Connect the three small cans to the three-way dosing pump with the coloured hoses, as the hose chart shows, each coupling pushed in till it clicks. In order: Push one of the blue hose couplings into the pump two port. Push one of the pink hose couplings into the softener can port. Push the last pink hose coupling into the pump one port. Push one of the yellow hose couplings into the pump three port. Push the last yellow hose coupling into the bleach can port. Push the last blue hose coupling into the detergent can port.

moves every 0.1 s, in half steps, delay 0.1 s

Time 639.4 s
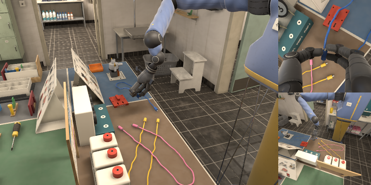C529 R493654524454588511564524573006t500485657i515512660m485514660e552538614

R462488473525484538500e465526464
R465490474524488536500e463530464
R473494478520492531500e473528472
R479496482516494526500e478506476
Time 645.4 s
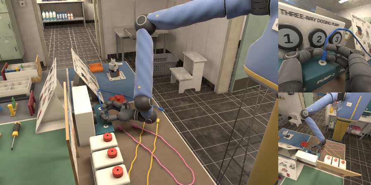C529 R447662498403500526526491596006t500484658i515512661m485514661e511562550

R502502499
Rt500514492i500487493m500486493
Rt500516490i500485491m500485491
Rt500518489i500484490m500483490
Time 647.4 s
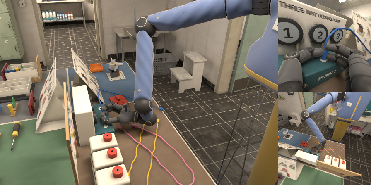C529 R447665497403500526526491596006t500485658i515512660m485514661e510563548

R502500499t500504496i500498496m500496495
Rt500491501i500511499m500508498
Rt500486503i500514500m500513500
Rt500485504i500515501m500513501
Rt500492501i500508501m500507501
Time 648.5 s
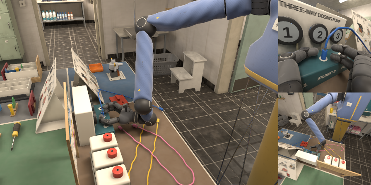C529 R447665498403500526526491596034t500471659i515528660m485528660e511564548

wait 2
R509494497
R519492495
R535488491
R549482488
R557476486497500497500e512502527
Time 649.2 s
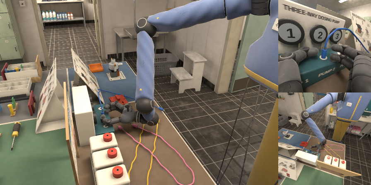C529 R451664497403501526526491596034t500471659i515528660m485528660e512565551

R555474486492498490500
R543474489487496481500
R530480493480496473500
R522482496476496468500
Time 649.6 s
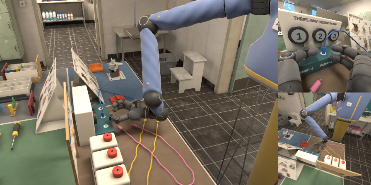C529 R462660494404510525524494597034t500471659i515528660m485528660e515563559

R520480497474496465500
R528478494471500466500
R539476496467506467500
R545478494462512467500
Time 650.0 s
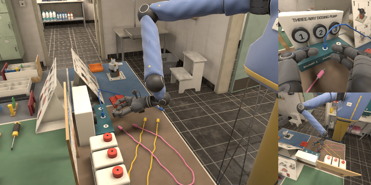C529 R466657493409537518522509597034t500471659i515528660m485528660e516549569

R540480494458516466500e551496579
R534486494459520470500e532508548
R526486488463524473500e509500514
R520488491463530475500e505494509
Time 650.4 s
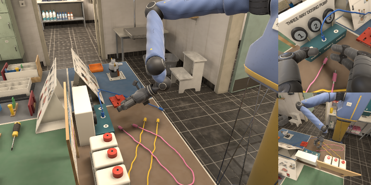C529 R475655493422561512537530588034t500471659i515528660m485528660e526551584

R521488492461536476500e508488516
R525490497457544475500e515488524
R525492499455552476500e515490522
R523496500456558478500e512494521
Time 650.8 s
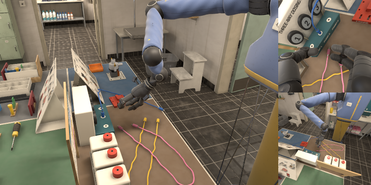C529 R479654492437577510564544563034t500471659i515528660m485528660e528549587

R520498497456562478500e513494519
R519500495456566480500e514496520
R519502495459570481500
R518504498463574481500
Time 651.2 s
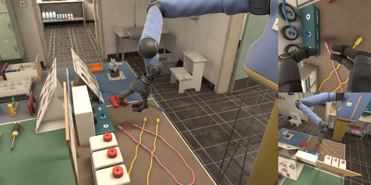C529 R484654492453588506588546511034t500471659i515528660m485528660e530548590

R517508500465576481500e503482508
R516510498468578482500e499474509
R514508497470580483500e501488504
R514512497474582482500e496484501
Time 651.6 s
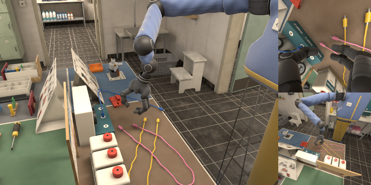C529 R488657491468595504581529450034t500471659i515528660m485528660e530546590

R510512498476584481500e498488501
R508512499479584482500e504500505
R507514502483586483500e501510497
R508514499489588483500e489498487
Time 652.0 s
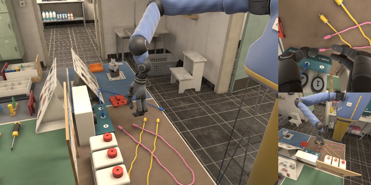C529 R490660491482598501536507407034t500471659i515528660m485528660e529544590

R506516498494588483500e482490481
R503514497494586485500e487498483
R505518496495570487500
R504520500497550491500
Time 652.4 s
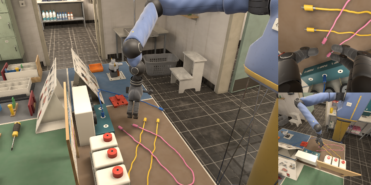C529 R491664491495600501472500404034t500471659i515528660m485528660e526544586

R504518500498526494500
R504514499
R503506497
R501500497
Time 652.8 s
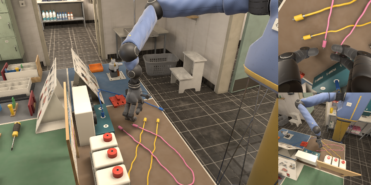C529 R492669491500600500450500413034t500471659i515528660m485528660e526547586

hold
hold
R506510498t500504500i500496500m500496500
R509524495t500504499i500498499m500498499
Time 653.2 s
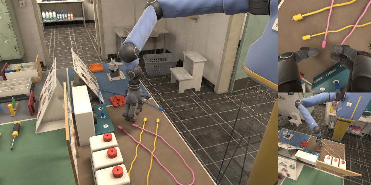C529 R492669491500600500451500413034t500471659i515528660m485528660e526547586

R511536494t500509496i500494497m500494497
R510544492t500500499i500499499m500498499
R510544492t500504498i500495499m500495499
R509540495t500498502i500500502m500500502
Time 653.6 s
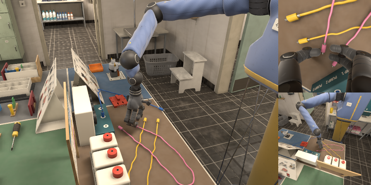C529 R493678490501600500451500413024t500477657i515524658m485523659e526551584

R506534498t500502500i500498500m500498500e500512496
R506528498t500498502i500501502m500501502
R503520497m500501501
R504512499500498500500i500501501
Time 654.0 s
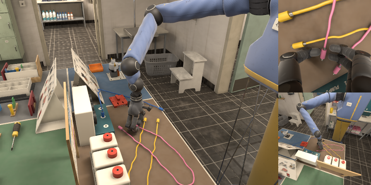C529 R494686489500600500451500413023t500477658i515523660m485522660e525555582

R502504499m500501500
hold
hold
Rt500504501i500497501m500497501
Ri500496501m500496501
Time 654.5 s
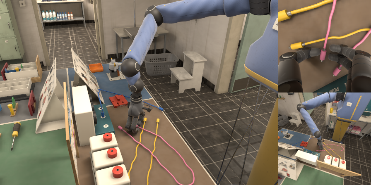C529 R494687489500600500452500413023t500476658i515523659m485522659e526556581

Rt500504501i500496501
Rt500503500i500495500m500496500
Rt500503500i500495500m500496500
Ri500495500m500496500
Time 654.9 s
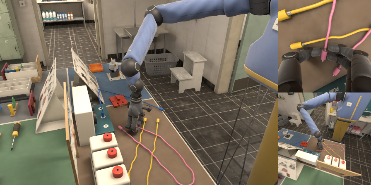C529 R494687489500600500452500413015t500481658i515518660m485518659e525556581

Rt500498501i500496501m500501501
Ri500496501
Rt500505497i500496498m500496498
Rt500513493i500491495m500490495
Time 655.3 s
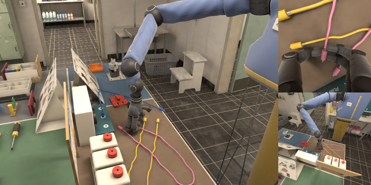C529 R494687489500600500452500413012t500481658i515514660m485516659e525556581

Rt500518490i500487493m500485493
hold
hold
R504486500t500516491
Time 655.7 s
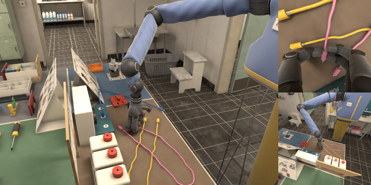C529 R494687489500600500452500413007t500484657i515513659m485514658e526556581

R506468498498502501500
R502446495487512500500
R501432491474522499500i500486493m500485493
R501428487465526498500
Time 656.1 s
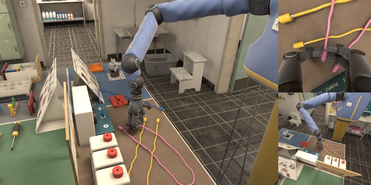C529 R494681489500600496448497415007t500484657i515513659m485515659e528553586

R502428478461530497500
R502430470461532497500e562480571
R501434461459532498500e562486565
R501438455459532498500t500517490i500486492e559492557
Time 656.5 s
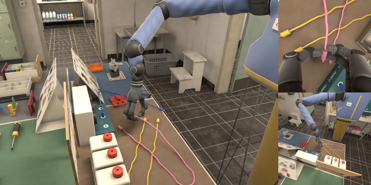C529 R494666484497596471431477431007t500484657i515513660m485514659e540549601

R502442454457532499500e560496553
R501442451457534499500
R502446448457534499500
R502446446457532499500
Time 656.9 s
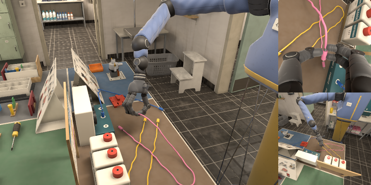C529 R493654473488583446417462459007t500484657i515513660m485515659e551548611

R501448444457532499500
R500450442456532501500
R498454441456534501500
R493456441457534499500
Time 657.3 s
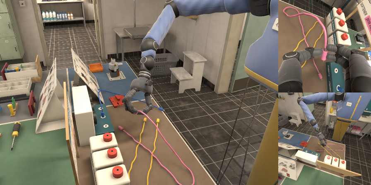C529 R493643461474565429411455492007t500484658i515513660m485515659e559551616

R491456440457534499500
R484462440458534501500e498550482
R477468438458534501500
R465476440458534501500
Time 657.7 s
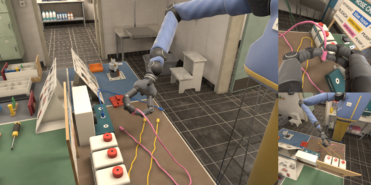C529 R489633448455543421413459527007t500484658i515513660m485515659e559559614

R455484446458534501500
R447494454458534501500
R442504459460534500500
R441512466460534500500e491606424
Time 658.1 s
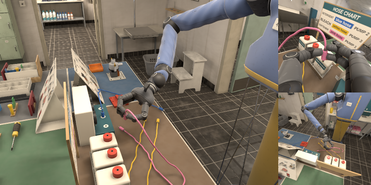C529 R479629437437520425423473557007t500484658i515513660m485515660e556578603

R445516471462532501500
R453516477473526501500
R462514484483518500500
R474508488492510501500
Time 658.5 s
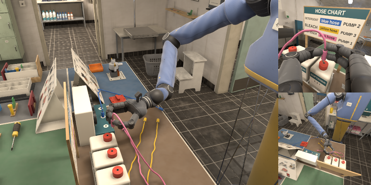C529 R466632432423503436436490576007t500484658i515513660m485515660e554597588

R485506493
R490504495
R495500498
R499498496
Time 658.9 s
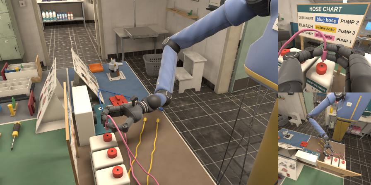C529 R461634430421500439439493579007t500484658i515513660m485515660e554602584

hold
hold
hold
hold
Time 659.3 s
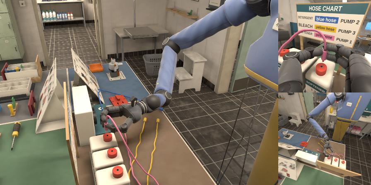C529 R460634430420500439440493579007t500484658i515513660m485515660e554602583

hold
R506506498e497500497
R508514497501500502500e499504496
R508516497e502508495
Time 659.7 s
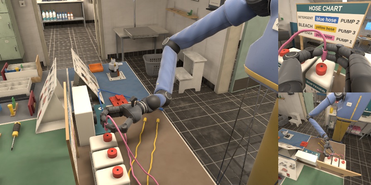C529 R461635430420500439440493579007t500484658i515513660m485515660e553602583

R506514498
R503510497
R503508497
R504508499
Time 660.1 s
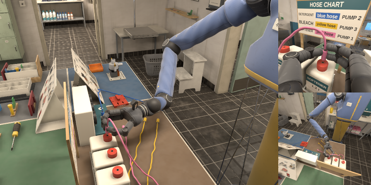C529 R461639430420500439440492579007t500484658i515513660m485515660e554603582

R504506499
R502504499
R502502499
hold
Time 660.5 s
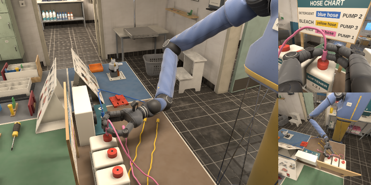C529 R461640430420500439440492579007t500484657i515513660m485515660e554604581

hold
hold
R502508499
R502514499
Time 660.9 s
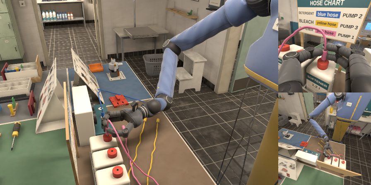C529 R461640430420500439440492579007t500484657i515513660m485515660e554604581

R504518499
R504520500
R504522500
R504522500
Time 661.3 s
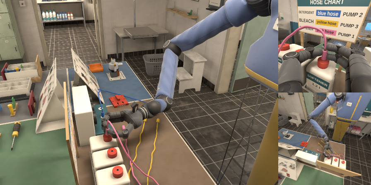C529 R461641430420499439440492579007t500484657i515513660m485515660e555605581

R504522500
hold
R504516500
R504506500
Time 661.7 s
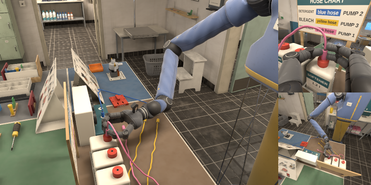C529 R461642430420500439440492579007t500484658i515513660m485515660e555606580

R504504500
R504502500
hold
hold
Rt500515491i500488493m500487493
